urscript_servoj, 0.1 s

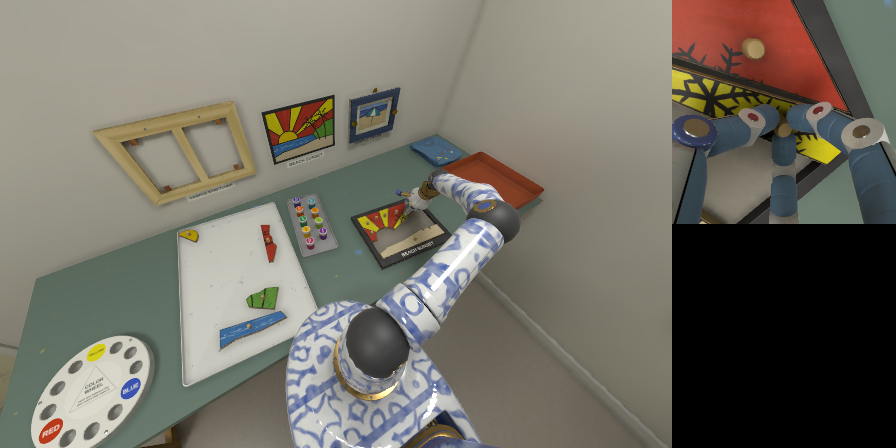R joints 84 72 51 72 -49 41 36, 461 -503 53, 37 -8 -93, 34 -92 21, 9, tips 0 -13 146, 10 5 147, -11 7 146. Torso joints 582. Base. Head -29 51. Camera 7 114 801, 55 -31 -78, -48 -87 0
servoj([1.4714, 1.2630, 0.8952, 1.2592, -0.8581, 0.7103, 0.6199])
rq_move(240)
set_thumb([0.000, -0.013, 0.146])
set_index([0.010, 0.005, 0.147])
set_middle([-0.011, 0.007, 0.146])
set_torso([0.582])
set_base([0.000, 0.000, 0.0000])
set_head([-0.5058, 0.8877])

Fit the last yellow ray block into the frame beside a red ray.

servoj([1.4658, 1.2738, 0.8899, 1.2499, -0.8595, 0.7052, 0.6169])
rq_move(255)
set_thumb([0.000, -0.007, 0.143])
set_index([0.001, 0.002, 0.143])
set_middle([-0.003, 0.003, 0.142])
